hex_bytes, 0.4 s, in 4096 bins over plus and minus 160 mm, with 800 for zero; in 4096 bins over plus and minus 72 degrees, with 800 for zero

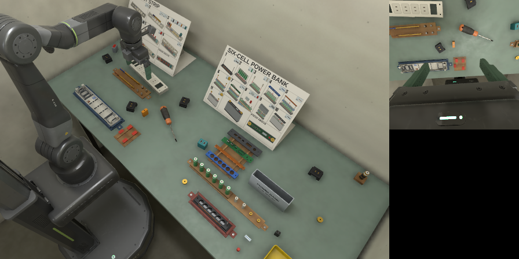R -219 823 823, 0 100 0, 73 0 -69, 110. Base. Camera 1944, 1 84 54, 100 -1 0

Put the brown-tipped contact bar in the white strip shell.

8845BA9447FD80068CA107FE7FF801
